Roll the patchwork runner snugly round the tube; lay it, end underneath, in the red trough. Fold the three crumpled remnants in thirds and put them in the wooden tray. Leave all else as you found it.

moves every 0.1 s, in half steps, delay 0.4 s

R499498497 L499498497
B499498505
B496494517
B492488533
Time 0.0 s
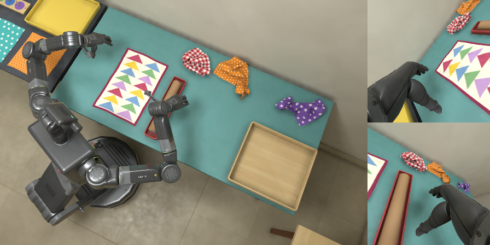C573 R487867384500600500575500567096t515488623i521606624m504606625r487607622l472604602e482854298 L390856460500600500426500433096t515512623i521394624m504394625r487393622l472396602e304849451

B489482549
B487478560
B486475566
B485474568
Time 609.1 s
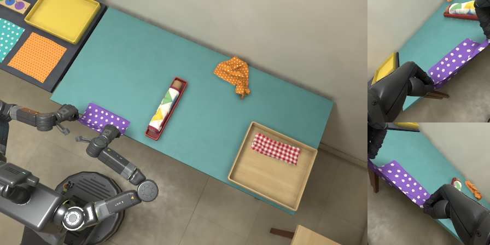C573 R405878349500600499529501596000t515539626i522552626m504548627r487547622l473549609e458844275 L356878373500600500445500416000t514460625i521449626m504451627r487453621l473452609e271855372

R517520536494500503500 L515520535494500506500
R515522531492500502500 L515522531495500504500
R513524527493500501500 L514524525494500503500
R512526524495500502500 L512526524494500503500e512504499
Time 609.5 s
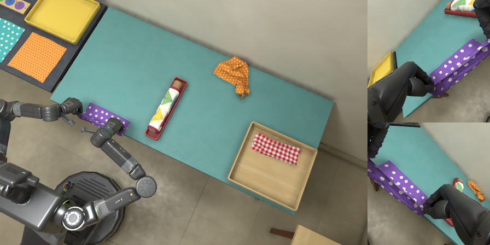C573 R408879357498600493529507595000t515539626i522552626m504548627r487547622l473549609e456844279 L360879381497600495445494416000t514460625i521449626m504451627r487453621l473452609e274855373

R509528521495500502500 L509528521494500503500e512504499
R508528518495500502500 L508528518495500504500e512506499
R507526517495500502500 L508528515496500503500
R506526514495500502500 L506524514496500503500
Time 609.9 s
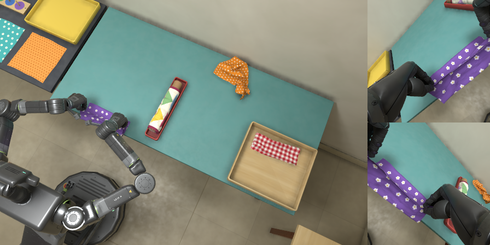C573 R411884363497599488529513595000t515539626i522552626m504548627r487547622l473549609e454845283 L363884387493599490446488417000t514460625i521449626m504451627r487453621l473452609e277856373

R505522512 L505522512496500503500
R504520509497500501500 L504520509
R503518506497500501500 L503518506497500501500
R502516505497500501500 L501514507
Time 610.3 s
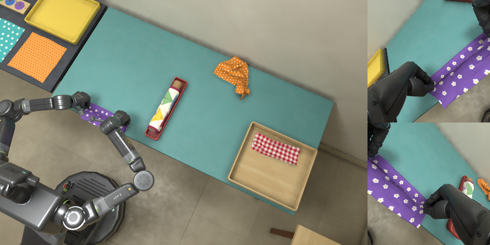C573 R413890367495599484528517594000t515539626i522552626m504548627r487547622l473549609e452848286 L365890391490599486446483418000t515460625i521449626m504451627r487453621l473452609e280857373

R502510505 L502512505497500501500
R501506503498500499500 L501508503
hold
hold
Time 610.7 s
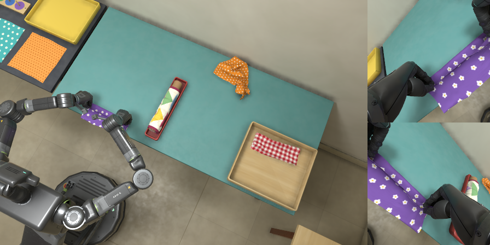C573 R414895370494598481528520594000t515539626i522552626m504548627r487547622l473549609e451850288 L366894394489598484446481418000t515460625i521449626m504451627r487453621l473452609e281859372

hold
hold
R500498500
hold
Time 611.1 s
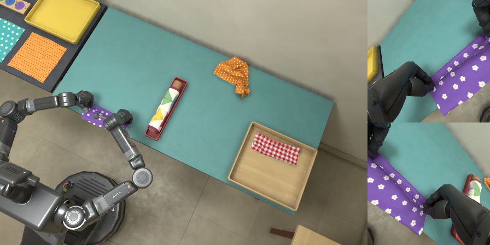C573 R415897370494598480528521594000t515539626i522552626m504548627r487547622l473549609e450850288 L367896395489598483446479418000t515460625i521449626m504451627r487453621l473452609e282860372

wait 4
R497494494 L497494496
R495490488 L496488491
R493484483501502503500 L494482486
R493480480 L492478482
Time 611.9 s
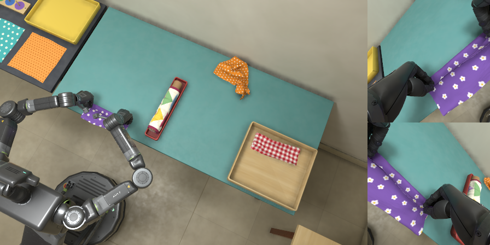C573 R415897371494598480528521594000t515539626i522552626m504548627r487547622l473549609e450850288 L367896394489598483446479418000t515460625i521449626m504451627r487453621l473452609e282860372

R491478479 L490476481498498499500
R489478478502500501500 L491474479
R489480478501500503500 L489476478499498497500
R490480476 L490478476
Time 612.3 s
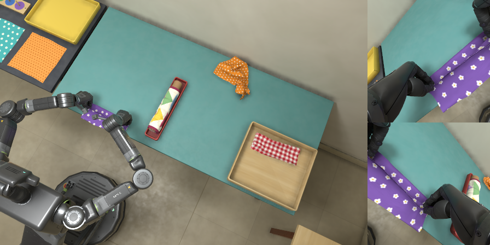C573 R414895368493598480529521593000t515539626i522552626m504548627r487547622l473549609e451850287 L366894393489598483446479418000t515460625i521449626m504451627r487453621l473452609e281859372

R490482476e508488489 L488480476
R488484476502500501500 L488480476498500499500
R488486476 L488482476
R487486473 L488482476
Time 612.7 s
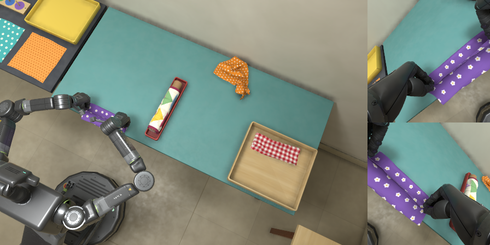C573 R412891364492598481529521593000t515539626i522552626m504548627r487547622l473549609e452849285 L364890389490598482447480418000t515460625i521449626m504451627r487453621l473452609e280858373

R488486476499500502500 L487484477
R491488479 L490486481498500499500
R492490485 L492490485e493492501
R494492490 L495492488
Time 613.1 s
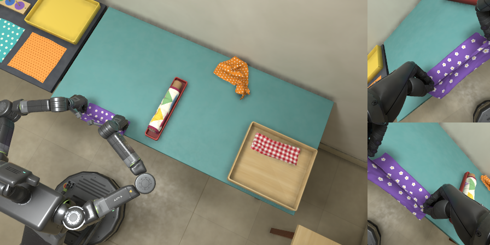C573 R410888360491598481529520594000t515539626i522552626m504548627r487547622l473549609e454847283 L362887384491598481447479418000t515460625i521449626m504451627r487453621l473452609e278857373

R497494494
hold
hold
R498498499
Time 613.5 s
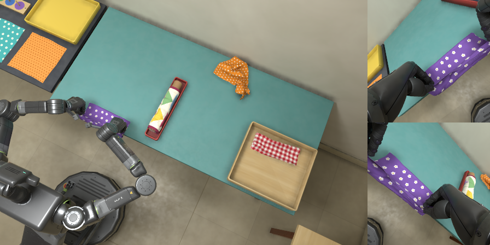C573 R408887356491598481529521594000t515539626i522552626m504548627r487547622l473549609e455847281 L361884381491598481447479418000t515460625i521449626m504451627r487453621l473452609e276857373

hold
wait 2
R501500503499500502500 L501500503
R504504509 L504504509497500501500
R507508517496502503500 L507510517495500502500
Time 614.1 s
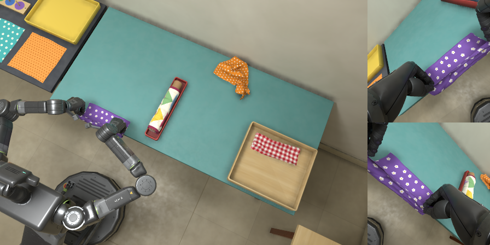C573 R408886356491598481529521594000t515539626i522552626m504548627r487547622l473549609e455846281 L360884380491598481447479418000t515460625i521449626m504451627r487453621l473452609e276856373

R510510524494502503500 L510512524493500501500
R512510524494500503500 L510512524493500501500
R512510524495500504500 L510512524495500502500
R511512522495500504500 L511514522495500502500
R510512519493500505500 L509516521492500502500
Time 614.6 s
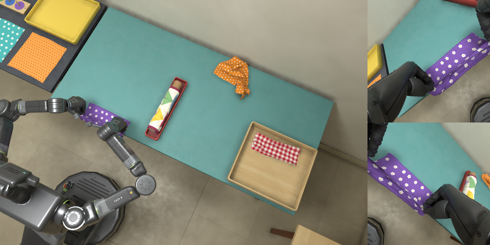C573 R409887358489597480529522593000t515539626i522552626m504548627r487547622l473549609e455847282 L361885382491597479447477418000t515460625i521449626m504451627r487453621l473452609e277856373

R507514517493502505500 L508518518490498502500
R507514517493502505500 L507518517490498502500
R506514514493502505500 L508518515490498502500
R507512513492500507500 L506516514492498502500
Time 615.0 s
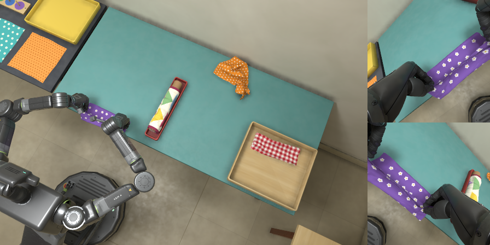C573 R411890363486596476528527592000t515539626i522552626m504548627r487547622l473549609e453848285 L364888387489596474447473419000t515460625i521449626m504451627r487453621l473452609e280857373

R506512510493500505500 L505516512492500502500
R505512507494502503500 L504514509493500501500
R503512506496502503500 L502512508495498502500
R502510505496502503500 L502510505495498502500
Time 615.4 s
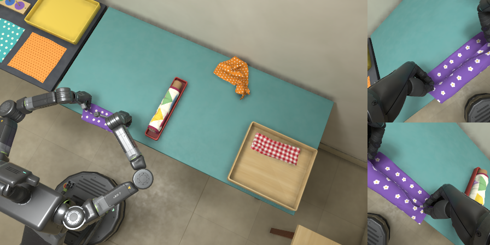C573 R413893366482594470528534590000t515539626i522552626m504548627r487547622l473549609e451849288 L365892391488594467449466421000t515460625i521449626m504451627r487453621l473452609e283858373

R503506504496500503500 L503508504
R501502503 L501506503
R500500500 L499502502500500500500
hold
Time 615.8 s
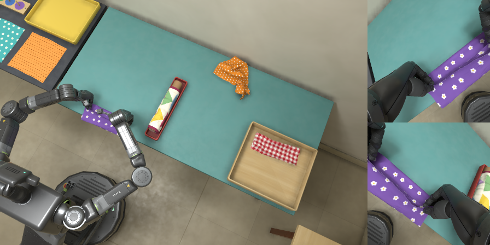C573 R414896368479592466527539588000t515539626i522552626m504548627r487547622l473549609e449850290 L366895393488592462450462423000t514460625i521449626m504451627r487453621l473452609e285859372

hold
L499496497
hold
hold
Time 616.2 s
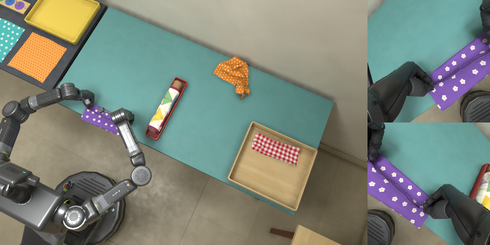C573 R414897369478591465527540587000t515539626i522552626m504548627r487547622l473549609e448851291 L367897394487591461450460423000t514460625i521449626m504451627r487453621l473452609e286860372

R500498500503500499500 L500498500501500498500
R501498503505500498500t501513495i498493497m500497497r500501500l500501500 L502498501504500497500t501488496i499507497m500503497r500498500l500498500
R500498504508500498500t500503498i499501499m500504498r500507500l499506500 L501500503509500496500t501498498i500499499m499496498r500492500l499493500
R501498507509500496500t500503499i499499499m500503499r500505500l500505500 L502500505512500495500t501498499i500500499m500498499r500494500l498493501
R501500507512500495500t501496499i500505499m500508499r500508500l500510500 L502500505512500495500t501505499i500495499m500493499r500492500l499490500
R502500508513500493500t501498500i499502499m500505500r500503500l500504500 L502498505510502494500t501503500i500497500m500496500r500497500l501496499
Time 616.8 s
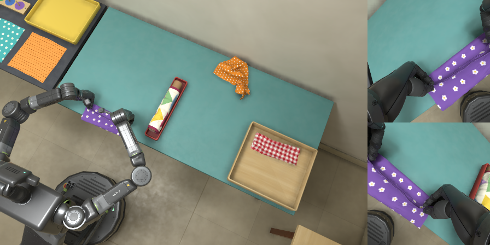C573 R414897369478591466527539588000t515539626i522552626m504548627r487547622l473549609e448851291 L367897394488591461450460423000t514460625i521449626m504450627r487453621l473452609e286860372

R502500508513500493500t501492499i500507499m500508500r500507500l500507500e506494494 L502498505511502492500t500509500i500492500m500492500r500492500l500493499
R502498508513500493500t500497500i500503500m500503500r500503500l500503500 L503498506513500493500t500504500i500497500m500497500r500496500l501497500
R501496507514498494500t500493500i500507500m500506500r500508500l500508500 L504498505514500494500t500507500i500493500m500493500r500492500l500493500
R502496505514498494500t500497500i500503500m500503500r500504500l500504500 L504498505514500494500t500502500i500498500m500498500r500497500l500497500
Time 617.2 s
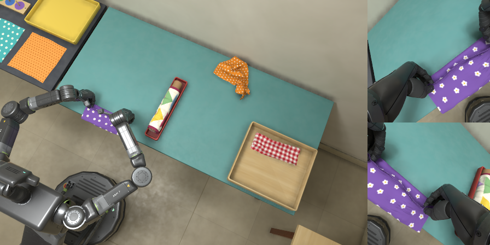C573 R415897371481594472528533590001t515539624i521555625m504555625r487555622l472557609e449852290 L368897395490594468449468420001t515461624i521445625m504445625r487445621l472442610e284860372

R502498505514500494500t500492500i500508500m500508500r500508500l500508500 L503496506514500494500t500507500i500493500m500493500r500493500l500493500
R502496508514500494500t500497500i500503500m500503500r500503500l500502500 L503496506514500491500t500502500i500498500m500498500r500498500l500498500
R502496508513500493500t500493500i500507500m500507500r500507500l500507500 L503496506514500491500t500507500i500493500m500493500r500493500l500493500e488498501
R501496507514500491500t500497500i500503500m500502500r500503500l500503500 L503498506514500494500t500502500i500498500m500498500r500498500l500498500
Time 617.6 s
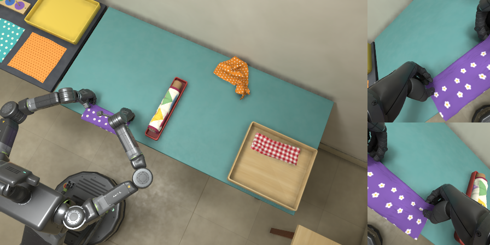C573 R416898373485597481528523593014t515533624i521561625m504561625r487562622l472564609e450851288 L369898397494597476447477418015t515468624i521438625m504438625r487438621l472436609e282861372

R500498504513500493500t500492500i500507500m500507500r500507500l500508500 L503496506514500494500t500507500i500493500m500493500r500493500l500493500
R501498503512500495500t500497500i500502500m500502500r500502500l500503500 L503496504512500495500t500502500i500498500m500498500r500498500l500498500
R503498504509500496500t500494500i500505500m500506500r500505500l500505500 L501498503509500496500t500507500i500494500m500494500r500494500l500494500
R501498503506500497500 Lt500505500
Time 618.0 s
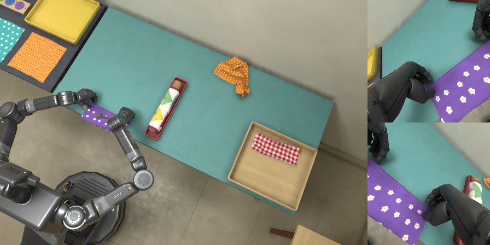C573 R417897375490599490529513595027t515526624i521568625m504568625r487569622l472570609e451852286 L370897399499599486446487417026t515474624i521432625m504432625r487432621l472430609e280862372

L500498500504500497500
hold
L498498499
hold
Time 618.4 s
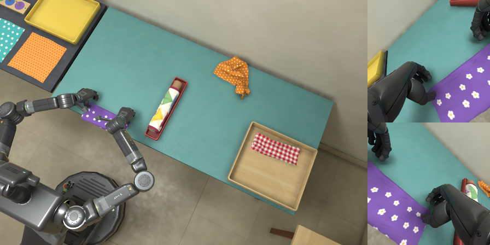C573 R417897376493600497529505595038t515520624i521573625m504574625r487574622l472576609e452853285 L371897400502600493446495416037t515479624i521427625m504427625r487426621l472424609e279862372

hold
R496492495504500497500 L498492495503502499500
R493484492507498495500t500499500i500501500r500501500l500501500 L497486489507502499500t500501500i500499500m500499500r500499500l500499500
R489476487512498490500 L496478482513502498500
R487474482515498490500m500501500r500501500l500501500 L495474475518502496500i500499500
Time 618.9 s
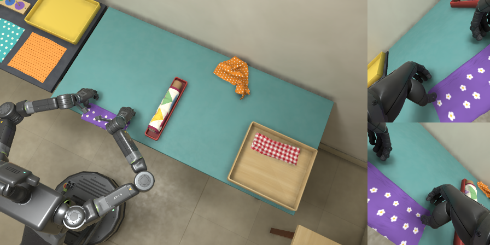C573 R417897377494600498529504595042t515518624i521575625m504576625r487575622l472577609e452853285 L371897400503600494446497416042t515482624i521425625m504425625r487424621l472423609e278863372

R483476477517498489500 L494476469520502493500
R483480473519498490500t500499500i500501500r500501500l500501500 L491480466521502491500t500501500i500499500m500499500r500499500l501499500
R479486466523496492500 L487488461519502490500
R480492462524496493500t500498500i500502500m500501500r500501500l500501500 L485492456520504488500t500501500i500499500m500499500r500499500l500498500
